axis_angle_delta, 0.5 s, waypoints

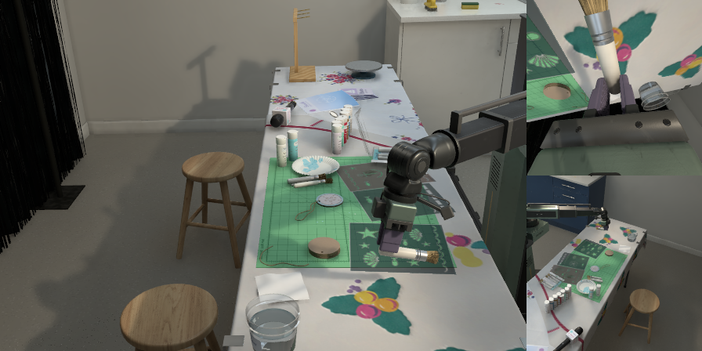R 459 -575 884, 15 -20 -97, 99 6 14, 19. Base. Camera 1512 -745 1551, -90 -7 -43, -6 100 -5

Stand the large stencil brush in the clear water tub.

position: 10.3 -15.8 4.1; rotation: -0.84 -0.25 0.49 33.2; gripper: 1.7
